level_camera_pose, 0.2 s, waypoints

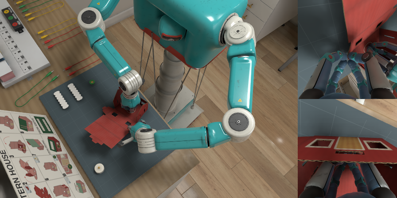R -43 995 480, -2 100 -3, 22 -2 -98, 0, tips 0 -4 123, 6 0 123, 0 4 123, -6 0 123. L -10 968 370, -17 84 51, -92 -32 22, 8, tips 0 11 122, 9 0 122, 0 -10 122, -10 0 122. Base. Camera 1017, 3 88 47, 100 -4 0
R489749370498600497522498402000t500500500i500500500m500500500r500500500 L498742342483584551408468522008t500500500i500500500m500500500r500500500 B500500500

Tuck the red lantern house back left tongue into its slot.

R489750370499600498521498402000t500529475i462500461m500463461r539500461 L497742343483584551410466526010t500501501i502500500m500498501r498500501 B501500500
